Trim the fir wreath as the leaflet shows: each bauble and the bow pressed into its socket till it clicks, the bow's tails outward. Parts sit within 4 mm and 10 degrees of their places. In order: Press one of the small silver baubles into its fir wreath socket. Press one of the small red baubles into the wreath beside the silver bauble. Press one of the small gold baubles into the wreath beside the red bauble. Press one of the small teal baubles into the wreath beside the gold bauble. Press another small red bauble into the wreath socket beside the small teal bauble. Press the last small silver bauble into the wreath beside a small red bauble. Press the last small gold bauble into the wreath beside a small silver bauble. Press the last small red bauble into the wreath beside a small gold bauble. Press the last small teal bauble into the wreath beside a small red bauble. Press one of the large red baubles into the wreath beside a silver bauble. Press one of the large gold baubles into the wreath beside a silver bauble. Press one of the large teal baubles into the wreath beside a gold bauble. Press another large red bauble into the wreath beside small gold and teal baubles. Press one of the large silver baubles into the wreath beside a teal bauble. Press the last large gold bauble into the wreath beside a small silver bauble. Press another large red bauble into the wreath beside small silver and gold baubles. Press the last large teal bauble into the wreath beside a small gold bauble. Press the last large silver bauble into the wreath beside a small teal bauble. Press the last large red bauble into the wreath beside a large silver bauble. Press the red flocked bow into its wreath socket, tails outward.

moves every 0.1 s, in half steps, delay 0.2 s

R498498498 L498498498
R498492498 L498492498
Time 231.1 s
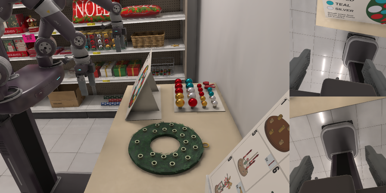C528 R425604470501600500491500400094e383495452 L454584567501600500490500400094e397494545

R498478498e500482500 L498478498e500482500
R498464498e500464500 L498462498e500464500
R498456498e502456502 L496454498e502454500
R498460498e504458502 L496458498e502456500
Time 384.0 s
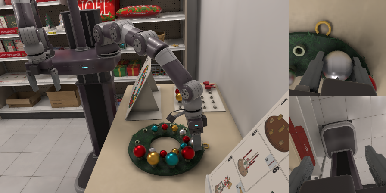C528 R384594455500600499400500507094e364487498 L539646412509599490497490401048e495553463

L498500501498500501515
L498500501498500501509
hold
hold
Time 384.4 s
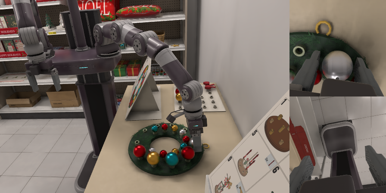C528 R384594455500600499400500507094e364487498 L539647412509599489497489401058e495554463

hold
hold
hold
hold
hold
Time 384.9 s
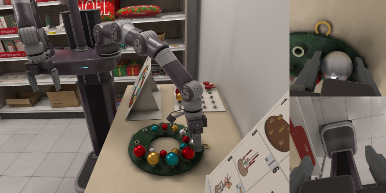C528 R384594455500600499400500507094e364487499 L539646412509599489497489401057e495553464

hold
L497496503
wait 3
L497480503
L497458510500498500500
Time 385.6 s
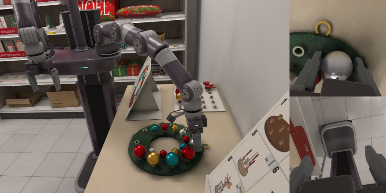C528 R384594455500600499400500507094e364487499 L539646412509599489497489401057e495553464

L498440529500492500500
L498432555501482502500
L496440583501472504500
L496454605501466504500
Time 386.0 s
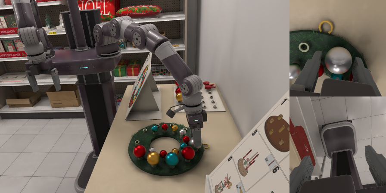C528 R384594455500600499400500507094e364487499 L539638415509599489501489401057e496539466

L496470615501462504500
L495480618500460504504
L496488620500460504500
L496492620501460504500
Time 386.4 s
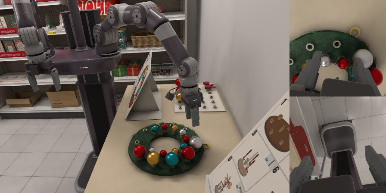C528 R384594455500600499400500507094e364487498 L539630437510599491526488404058e497522477

L495496623502460506500
L495498623502460506500
L497500622501460504500
L497500622503458503500
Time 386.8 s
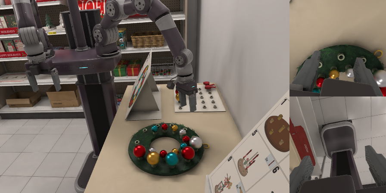C528 R384594455500600499400500507094e364487498 L538629461509599493552489415061e499515489

L497500622503460503500
L495502623501460504500
L496506620501460502500
L495512618503460501500
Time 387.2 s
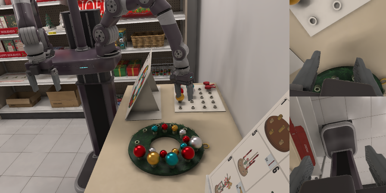C528 R384594455500600499400500507094e364487498 L538629486508600496574491433061e502511503

L497520611503462503500
L495526597501468504500
L499530567501478502500
L498528538502486499500
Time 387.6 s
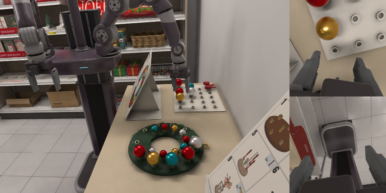C528 R384594455500600499400500507094e364487498 L538633511507600498591493458061e505512516

L498518516
hold
hold
hold
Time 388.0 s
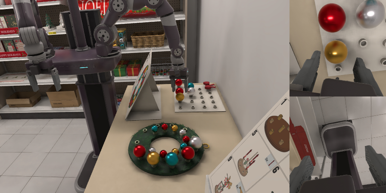C528 R384594455500600499400500507094e364487498 L538637516507600499593493464061e507516519

L498514501
L498532501
L498544501
L498544501
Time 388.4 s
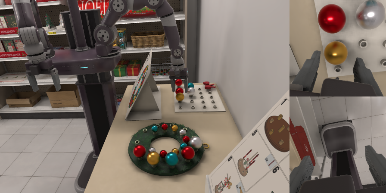C528 R384594455500600499400500507094e364487498 L538639516507600499593493464061e508519519

L498534501
L498522501
L498510501
hold
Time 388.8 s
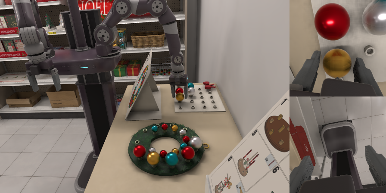C528 R384594455500600499400500507094e364487498 L538648516507600499593493464061e511525519

hold
L498498501500500500460
L498498501500500500460
L498498501500500500460
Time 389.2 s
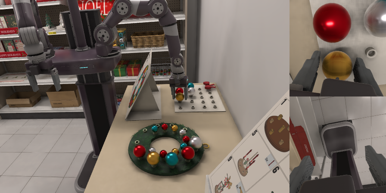C528 R384594455500600499400500507094e364487498 L538649516507600499593493464049e511526519

L498496501500500500490
L498498501500500500490
L498498501500500500490
hold
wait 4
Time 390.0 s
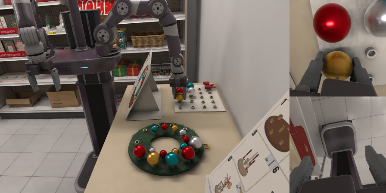C528 R384594455500600499400500507094e364487498 L538649516507600499593493464048e511526519

hold
L499498498
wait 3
L498482501
L497462499
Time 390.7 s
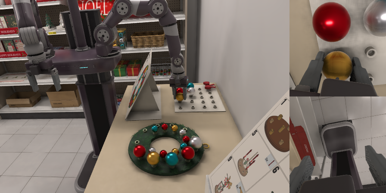C528 R384594455500600499400500507094e364487498 L538649516507600499593493464048e511526518

L500440483500504500500
L499428464500510500500
L500430435500516500500
L503442411498520501500
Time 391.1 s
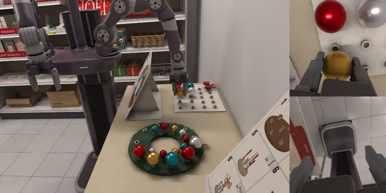C528 R384594455500600499400500507094e364487498 L538636511508600499591492459048e507516516

L503460393499524503500
L505472386499526503500
L504484385498528501500
L504490385497528499500
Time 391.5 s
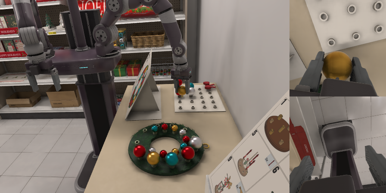C528 R384594455500600499400500507094e364487498 L539629492507600498584494447048e502511504

L503494383497526499500
L501496383498526501500
L503498383498528501500
L503500383498528501500
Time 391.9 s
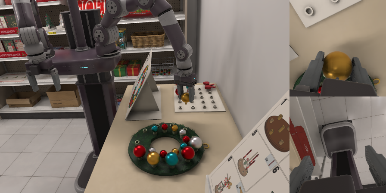C528 R384594455500600499400500507094e364487498 L540628465506600497571494430048e500514490

L504502385497528499500
L502504385497528499500
L502508396497524499500
L501510409499520498500
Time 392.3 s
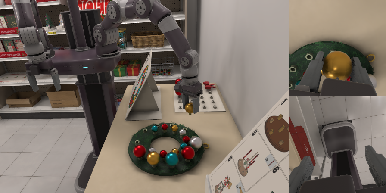C528 R384594455500600499400500507094e364487498 L541628443505600496558494418048e499523478

L500514440497514499500
L499518466497510499500
L499512486
hold
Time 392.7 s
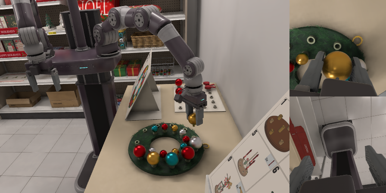C528 R384594455500600499400500507094e364487499 L541632429505600495548493412048e498532471

L498498501
hold
L499500503
L499514503
L497528503
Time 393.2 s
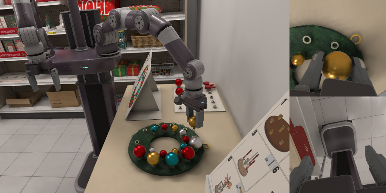C528 R384594455500600499400500507094e364487499 L541632429505600495548493412048e498533471

L497538503
L499536503
L499532503
L499524503
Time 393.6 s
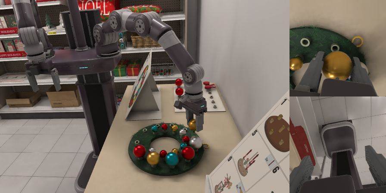C528 R384594455500600499400500507094e364487499 L541639429505600495548493412048e499539470

L497518503
L496516501
L498514501
L498514501
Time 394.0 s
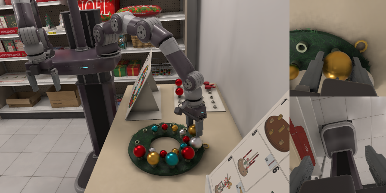C528 R384594455500600499400500507094e364487499 L541644429505600495548493412048e499543470

hold
hold
hold
L498498501500500500500
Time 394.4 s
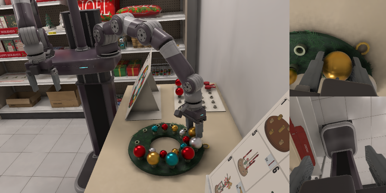C528 R384594455500600499400500507094e364487498 L541646429505600494548492412048e499545469

hold
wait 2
L499498503500500500515
L497500503503500501509
hold
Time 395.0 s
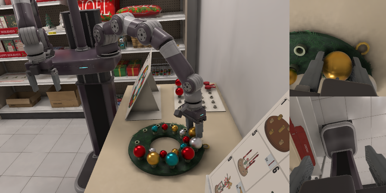C528 R384594455500600499400500507094e364487498 L541646429506600494547492412048e499544470

hold
hold
hold
hold
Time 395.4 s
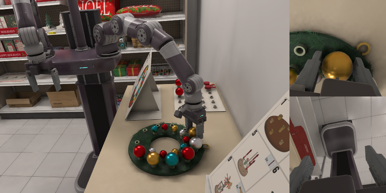C528 R384594455500600499400500507094e364487499 L541646429505600495547493412057e499545469

hold
hold
L497498503
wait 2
L499496503
hold
L499484503
L500466504
L498446518500498500500
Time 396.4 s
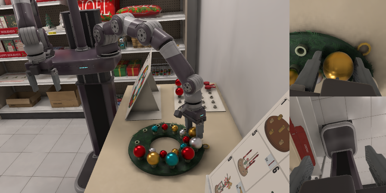C528 R384594455500600499400500507094e364487499 L541646429505600495547493412057e499544470

L497434536
L496434562501496502500
L497444585
L496458603503496501500
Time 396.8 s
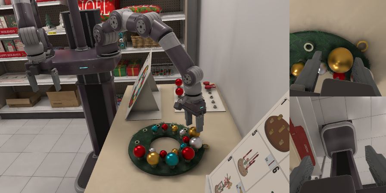C528 R384594455500600499400500507094e364487499 L541635434505600495548493413057e499530474

L496472609503494503504
L497482611503494503500
L495488612503494503500
L495492612505494502500
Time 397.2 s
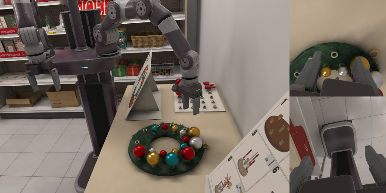C528 R384594455500600499400500507094e364487498 L540628455504600496552494415061e500518486

L495496612504494500500
L495498614503494501500
L495500614503494503500
L495500614503496503500
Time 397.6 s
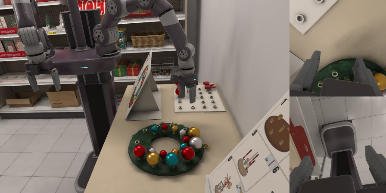C528 R384594455500600499400500507094e364487498 L540627477504600497555496417061e502512498

L495502612503496503500
L497502611503494501500
L495506612503494501500
L496510609503494501500
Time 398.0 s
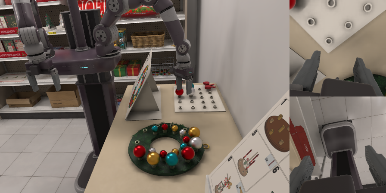C528 R384594455500600499400500507094e364487498 L540628503502600498558497419061e504510511

L496516609501494504500
L496526598
L497536585503496501500
L497538557503496501500
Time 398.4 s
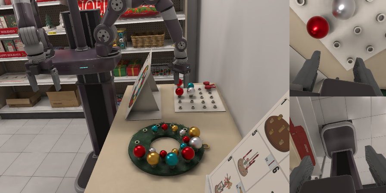C528 R384594455500600499400500507094e364487498 L539630523501600498561498421061e506513525

L497534529
L496522512
hold
L498500501
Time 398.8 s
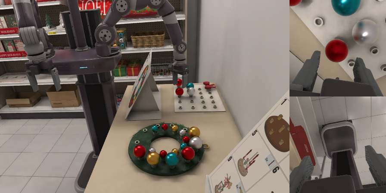C528 R384594455500600499400500507094e364487498 L539638533500600499562500422061e509518530

hold
hold
hold
hold
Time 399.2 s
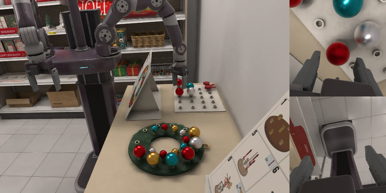C528 R384594455500600499400500507094e364487498 L539638533500600500562500422061e509518530

L497500499
hold
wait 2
L500512500
L500526500
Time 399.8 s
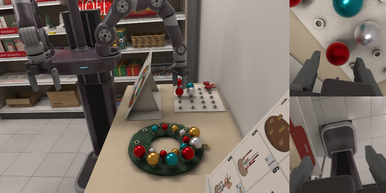C528 R384594455500600499400500507094e364487498 L539639533500600500562500422061e509519530

L500538500
L500540500
L498532501
L497518499
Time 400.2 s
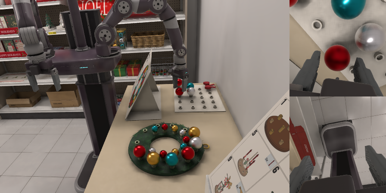C528 R384594455500600499400500507094e364487498 L540646533499600500563500422061e512525531

L498508501
hold
L498498501
L497498499500500500460
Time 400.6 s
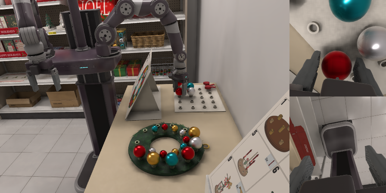C528 R384594455500600499400500507094e364487498 L539649533500600500563500422061e512528531

L497498499500500500460
L498498501500500500490
L498498501500500500490
L498498501500500500490
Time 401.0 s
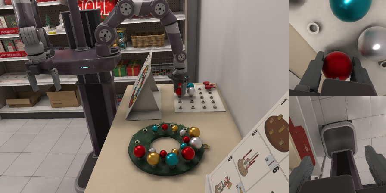C528 R384594455500600499400500507094e364487498 L539649533500600500562500422048e512527531

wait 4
L497482499
L499464498
L497446488
L496434474500496500500
L496434446500494500500
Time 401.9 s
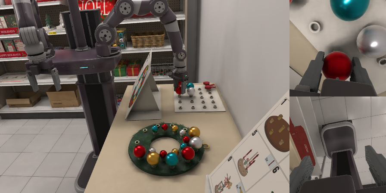C528 R384594455500600499400500507094e364487498 L539644533500600500563500422048e510522530

L493444423500492500500
L493458406500490500500
L493470400498488501500
L493480395498488501500
